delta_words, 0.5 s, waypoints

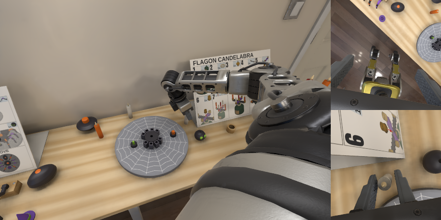R 100 481 518, 38 91 15, 36 0 -93, 31. L -310 20 109, 0 100 0, 67 0 74, 110. Base. Head -48 41. Camera 1319, 0 66 75, 100 0 0

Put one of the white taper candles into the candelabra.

R right 1 down 7 away 1 tipaway 0 close 17 L right 0 B500500500
